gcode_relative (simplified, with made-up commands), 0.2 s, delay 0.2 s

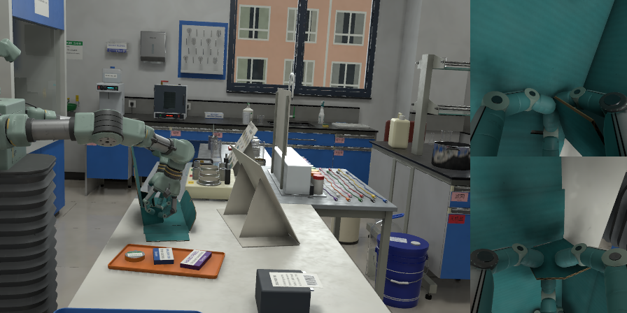R 560 -92 896, -32 12 -94, -76 55 33, 16, tips 0 -15 133, 15 9 133, -14 8 133. L 561 99 851, -26 -34 -91, -55 -72 43, 2, tips 0 16 135, 6 3 129, -4 1 128. Base. Camera 478 -1685 1389, 21 96 -17, 98 -21 5

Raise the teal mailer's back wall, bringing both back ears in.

T1 G91 G1 X0.0 Y0.0 Z0.0 A0.0 B0.0 C0.0 S2.5
T1 M100 (thumb) 0.0 3.4 0.1
T1 M100 (index) -2.2 -1.2 0.0
T1 M100 (middle) 1.9 -2.0 0.0
T2 G91 G1 X0.0 Y0.0 Z0.0 A0.0 B0.0 C0.0 S0.0
